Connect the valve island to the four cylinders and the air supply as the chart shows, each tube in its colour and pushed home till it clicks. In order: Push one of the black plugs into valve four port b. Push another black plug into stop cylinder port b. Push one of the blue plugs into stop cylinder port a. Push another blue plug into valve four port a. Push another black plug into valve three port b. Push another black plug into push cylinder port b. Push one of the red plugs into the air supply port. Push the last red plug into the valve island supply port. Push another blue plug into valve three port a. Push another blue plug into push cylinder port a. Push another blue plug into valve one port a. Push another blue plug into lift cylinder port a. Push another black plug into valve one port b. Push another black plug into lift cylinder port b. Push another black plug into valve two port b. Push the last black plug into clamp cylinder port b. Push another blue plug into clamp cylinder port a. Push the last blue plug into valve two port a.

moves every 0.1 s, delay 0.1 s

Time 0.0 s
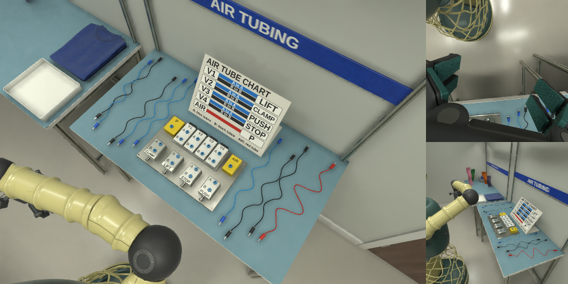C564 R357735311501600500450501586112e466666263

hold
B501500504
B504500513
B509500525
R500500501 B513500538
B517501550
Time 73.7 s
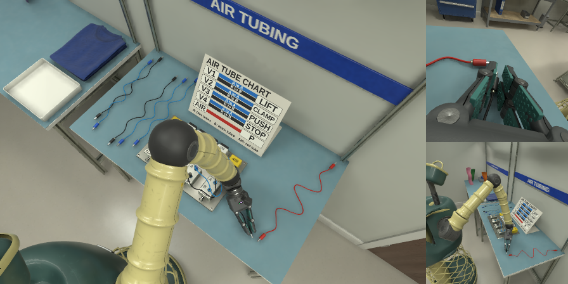C564 R533789293534549420408500460012e475649320

R501470503501496505500
R500455505502493508500
R500449507502490512500
R500450510502486515500
R498452513502483517500
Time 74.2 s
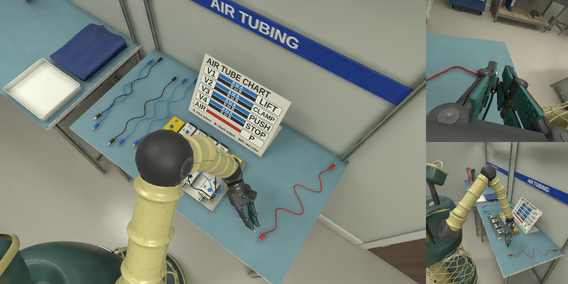C564 R533770296537557426415488449012e474632305

R496455515501480517500
R494459517500478518500e515470438
R492463519500475519500e520476439
R489469520499473519500e520482446
R486474521498472517500e520489455
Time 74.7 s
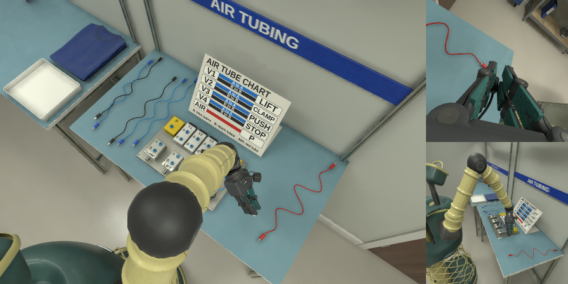C564 R530748305541572445451466419012e479613271

R483480522496471516500
R481483522495469516500
R480487521495469515500
R479489520494469514500
R478491520493469513500
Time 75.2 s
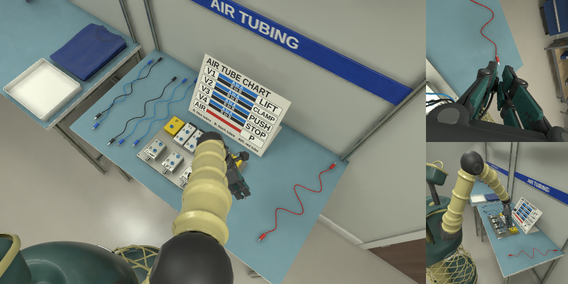C564 R521738317545582464513454412012e490610251

R479493519493469512500
R478495516492469511500
R478495514491469510500
R478496513490469509500
R479496512490468508500
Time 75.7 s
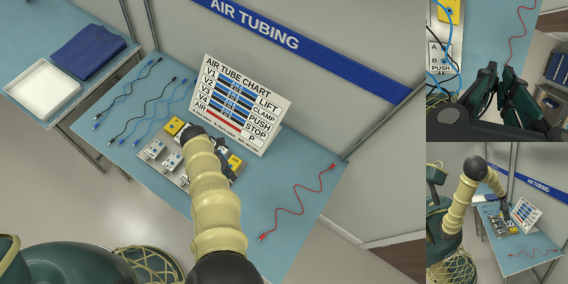C564 R508734327544587478572451450012e504614244

R480497509489468507500
R481498506489469507500
R482499505488469506500
R483500504488469505500
R483502502487469504500
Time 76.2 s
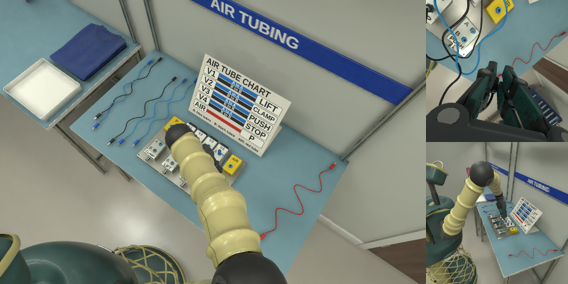C564 R499733331544588485590456505012e511618244

R484504501487468504500
R486507500487468503500
R488510499487469502500
R489514499486469502500
R491517499486469501500
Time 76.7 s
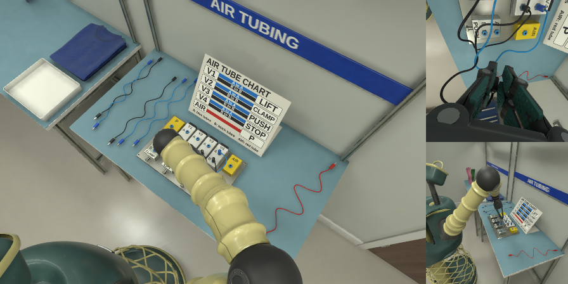C564 R491737331546588491567472569012e519625249

R493523500486469501500
R494528500485469501500
R496534500486472501500
R498538501488476500500
R499535501491483500500
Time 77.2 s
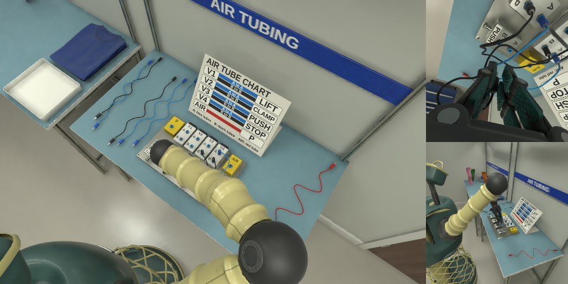C564 R488751331549587493525493597012e523631258

R499528501495490500500
R499517500
R500508499
hold
hold
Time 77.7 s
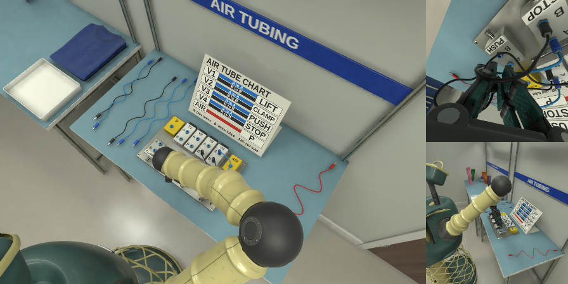C564 R488762331550587494512500599012e524636268

hold
R499500500499500500500
hold
R500504500
R500510500
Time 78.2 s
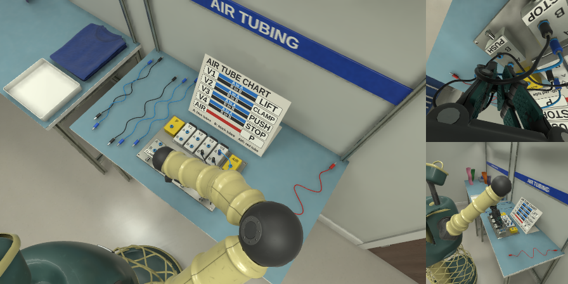C564 R488763331549587493512501599012e524636269

R499516500
R499519500
R499517500
R499513500
R500510500500500500500
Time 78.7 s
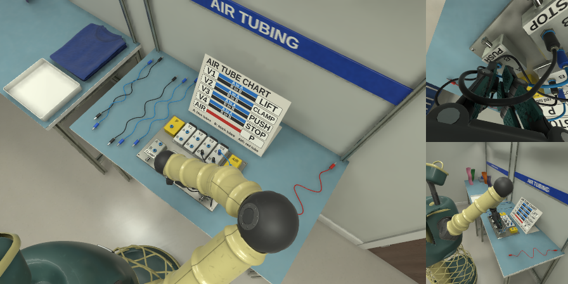C564 R488771331550587493512501599012e524640275

R500508500
R500506500
R500505500
R499504500
R500503500
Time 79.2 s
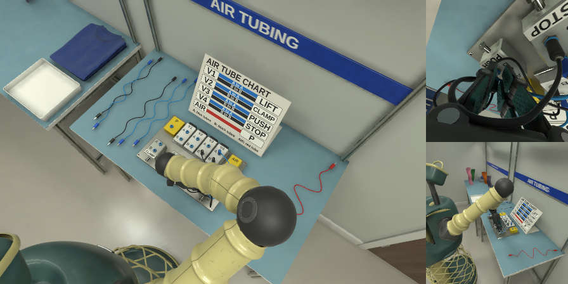C564 R488774331550587493513501599012e524641277

hold
hold
R500504500
R500508500
R500510500
R500509500
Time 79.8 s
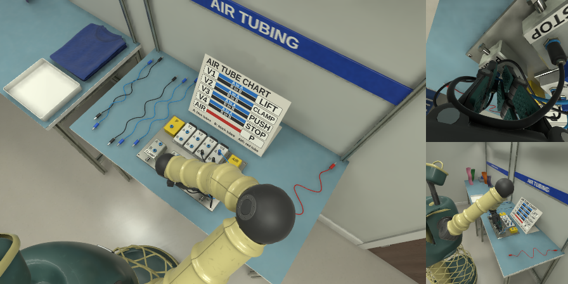C564 R488776331550586493512501599012e523642280

R500510500
R500509500
hold
hold
R500504500
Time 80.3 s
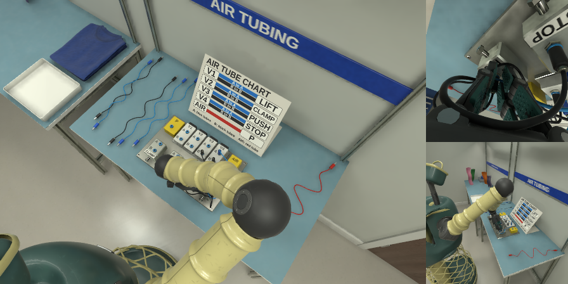C564 R488778331552585493512500599012e522642282

R500500500500500503514
R500499500500500502510
hold
hold
R499498500
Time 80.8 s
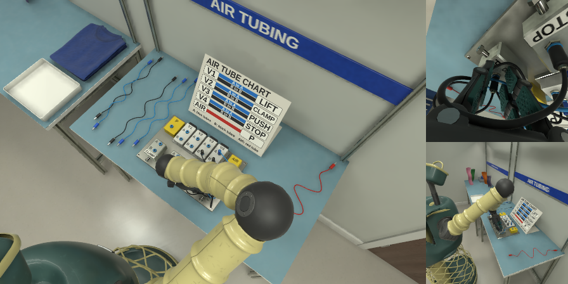C564 R488777331550586493512501599023e523642280

R498493500
R496485500
R494467501500499499500e497485482
R494450501500498496500e492477473
R498440501500495493500
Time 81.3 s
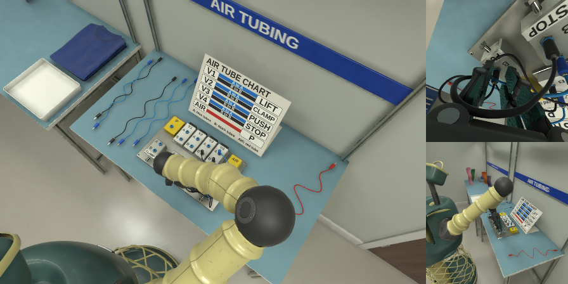C564 R487770332550586494512501599022e523639276

R505438501500491490500
R516442501498485487500
R527449500496480485500
R534464499492475486500
R536479497488473489500
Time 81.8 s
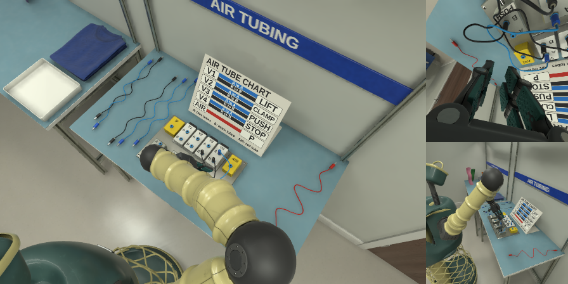C564 R492739332566575505489503599022e518625255

R537492495484473492500
R536501493482473495500
R535508489479475498500
R535511485478479502500
R534512480478485508500e535530461
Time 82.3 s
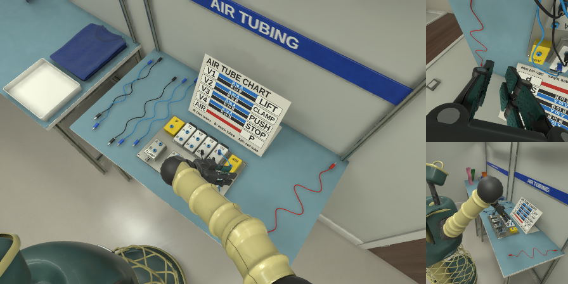C564 R513736327566573517442536573022e535634230

R531513474477491514500e535534462
R528513470477498520500
R525512469478503524500
R522511471479506525500
R520512472479509526500
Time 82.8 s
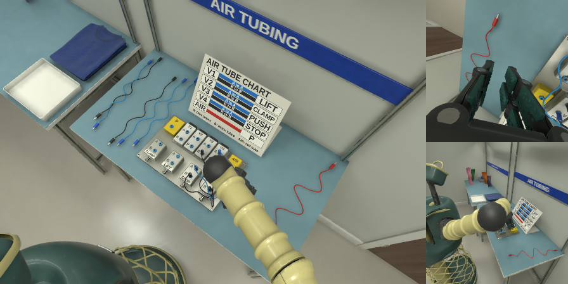C564 R528742314539592492424537553022e549650214

R520515474479511526500
R521517476479511526500
R521521478479512526500
R522525480480513526515
R522531482481513526500
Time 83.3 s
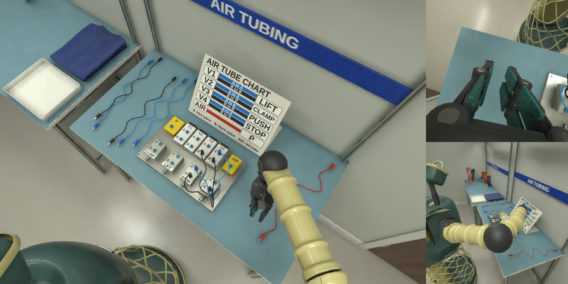C564 R540752299482586453420515558022e561670212

R522535483482513525500
R519539485484513522500
R515541486487511519500
R508536488491507513500
R502528492496504507500
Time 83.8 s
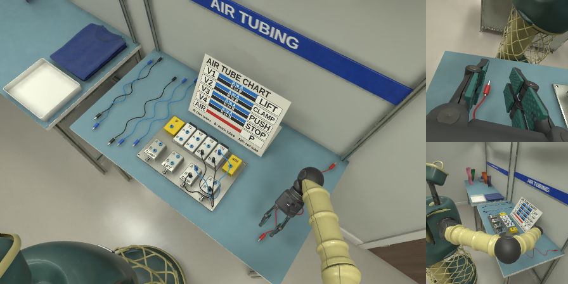C564 R550772291439554442432501573037e569688218

R499516496499502502500
R498506498500501500500
R498501500
hold
hold
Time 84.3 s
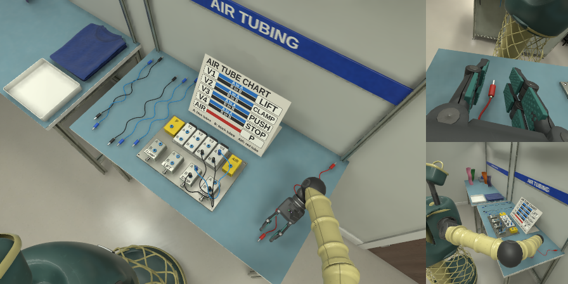C564 R550778289435550443434500575037e569690219

hold
hold
hold
R497504500500500500492e499497505
R495510499499499500490e500500506
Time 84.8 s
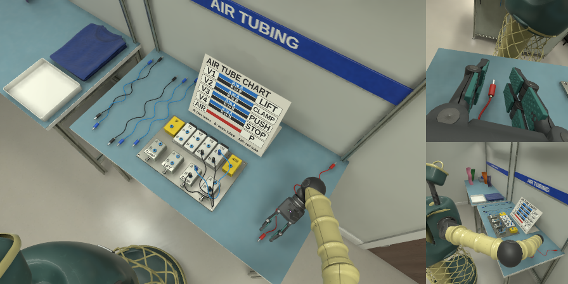C564 R550778289435550443434500575037e569690219

R494516498e501504506
R495519497500500500497e502506505
R496517498
R498514500
R499510500500500500500
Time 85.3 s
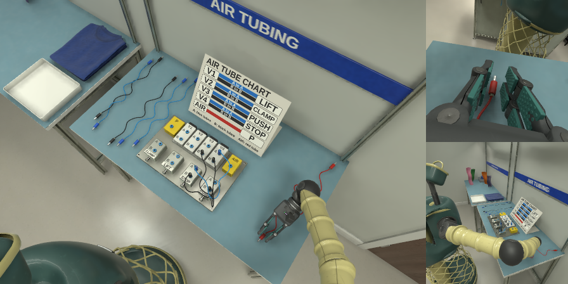C564 R548786288435549442433500574024e570692222

R499506500
R499503500
R499501500500500500503
hold
R499501500500500500497
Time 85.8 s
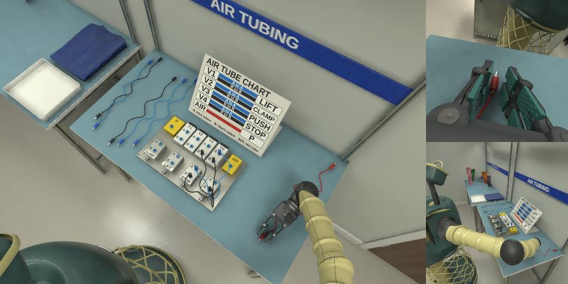C564 R548790288435549442433500574027e570693224

R499501500500500499490
R499501500500500499490
R500501499500500500482
hold
hold
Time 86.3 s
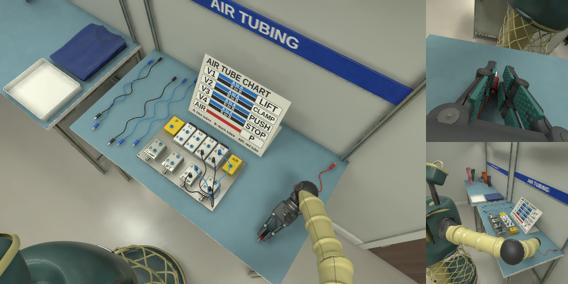C564 R548790288435549442433500574013e570693224

hold
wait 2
R499494500500500499500
R499485501501500498500
R496467506503501495500
R493451511505501492500e493478481
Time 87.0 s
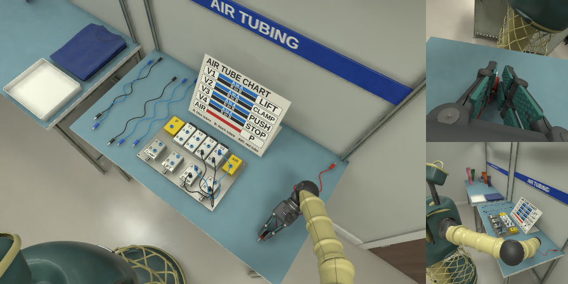C564 R548785289436551443433500575012e570691219

R490444518507501488500e490471482
R488443523508502485500e488468485
R486446527510502482500e486465490
R484448531512503480500e483462495
R482453536512503479500
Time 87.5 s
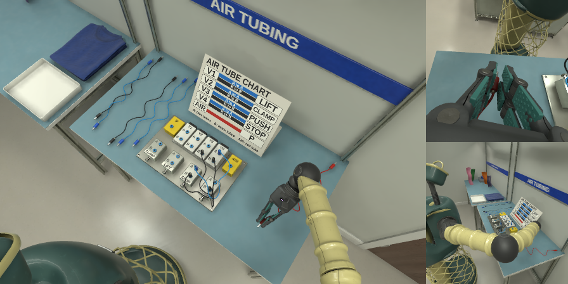C564 R543759299450572452436506577012e564677213

R481459540513503478500
R479466544513503476500
R478472546514504476500
R477479549514506476500e466453527
R476486550513507477500
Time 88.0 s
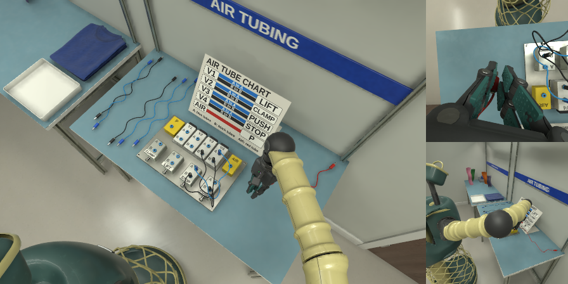C564 R532738323489596476447514583012e547648223

R475492549512508478500
R475497546512510479500
R475503542513512481500
R474510538513513482500e450468544
R475522531512512483500e447472547
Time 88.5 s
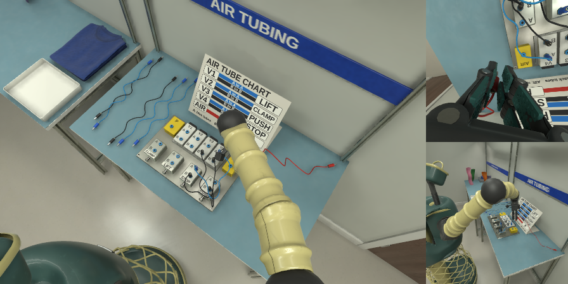C564 R521735346522597493467514593012e529631242

R478532523511511484500
R484542512510507487500
R490548503508504491500
R495542499506501495500
R498532499503500497500
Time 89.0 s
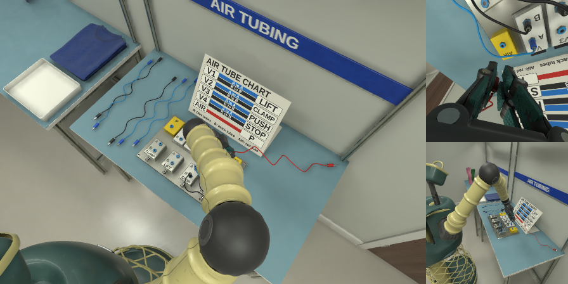C564 R511753356547588505486503599012e506622267

R499519499
R499509499
Re497499502
hold
R500500500
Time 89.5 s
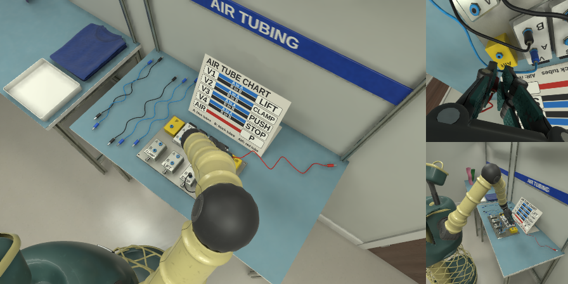C564 R510762356549587507486500599012e502624274

hold
hold
hold
hold
R500500500
hold
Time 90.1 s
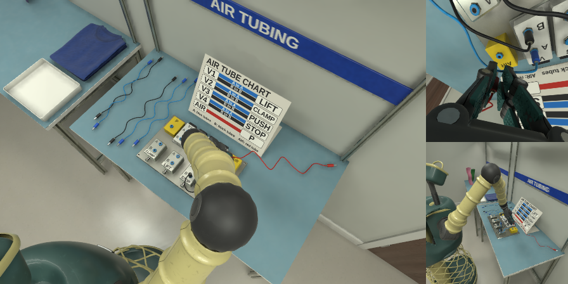C564 R511763356549587507486500599012e502624274

hold
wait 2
R499507499
R499514499
R500518500
R500518501
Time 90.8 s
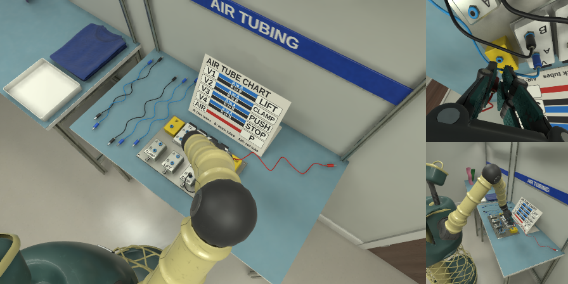C564 R511768356550587507486501599012e503626277

R499515500
R499511499
R500508499
R500507500
R500506500
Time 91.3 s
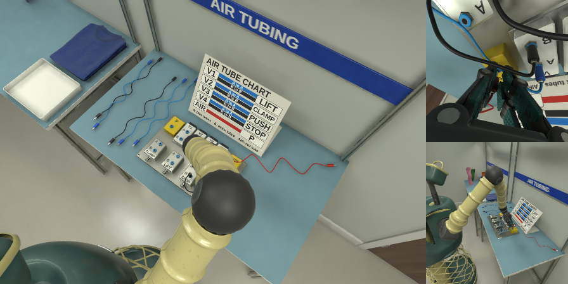C564 R511774356550587507486500599012e503628282

R499505500
R499503500
hold
hold
R500505500
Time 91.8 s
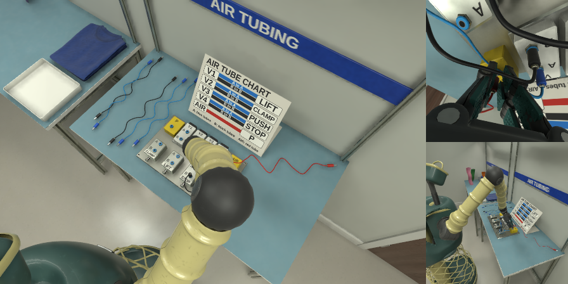C564 R511775356550586507486501599012e502629283

R500508500
R499510500
R499510500
R500511500499500501500
R500510500
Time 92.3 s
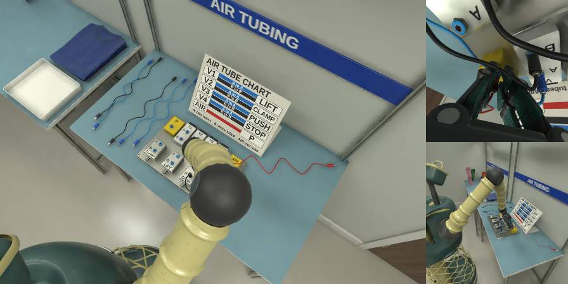C564 R510778356551586507486501599012e502630286

hold
hold
R500508500
R500502500
R500497500
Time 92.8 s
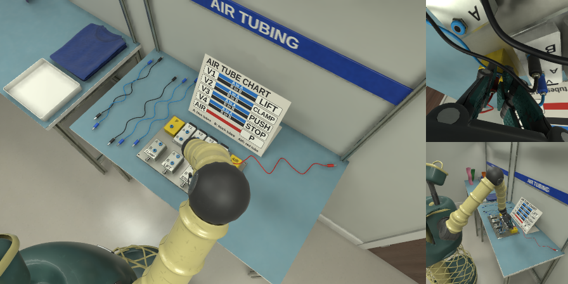C564 R510778356551586507486501599012e501630286

R500496499
R499496499
R499496500
hold
hold
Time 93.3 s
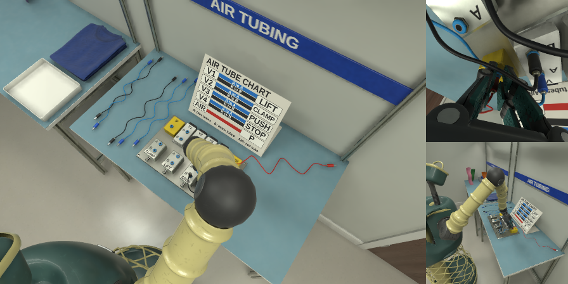C564 R511777356549587506486501599012e503630284

R499502500
R499506500
R499507500
hold
hold
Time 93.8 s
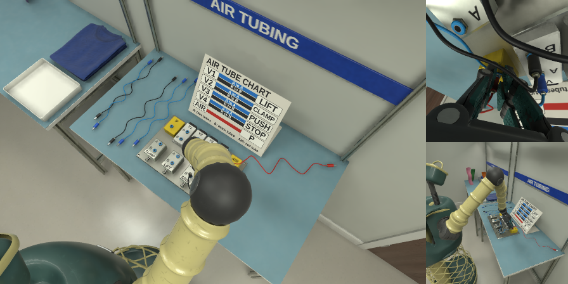C564 R510778356551586506486501599012e502630286

hold
R500503500
R500500500500500502514
R500499500500500502510
hold
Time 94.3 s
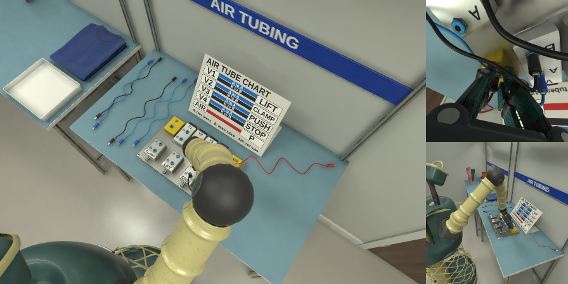C564 R510778356550587506486501599022e503630285

R499500500500500500500
R499499500
R498494499e495495497
R497485499501500500500
R497467499503501499500
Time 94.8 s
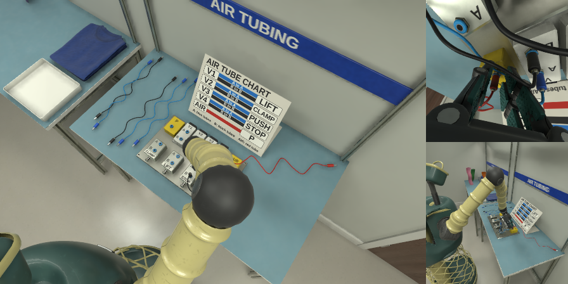C564 R510776356549587506486501599022e502629284

R498450498506503498500
R502441498511506498500
R508440500516509498500
R516444502520513499500e491477452
R521450504522516501500e493482457
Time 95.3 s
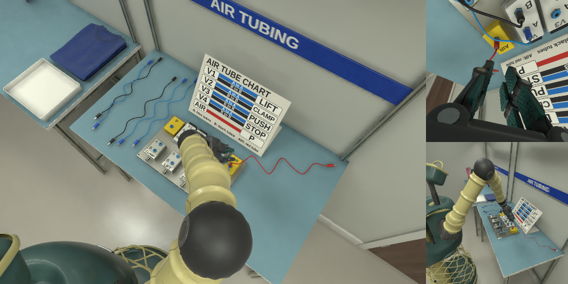C564 R512748355554583518496481598022e499617264

R525459506524519504500e498489465
R527469508525521506500
R531478508525521506500
R533484509525521505500
R536490509524521505500
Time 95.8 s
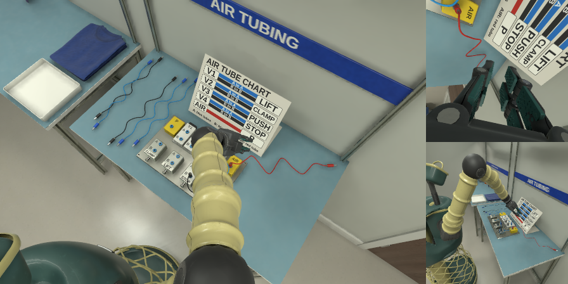C564 R527730359557575534533442574022e498612246

R540495509524521505500
R546499509523522506500
R550501509522522506500
R553502508521522507500
R554504507521522508500
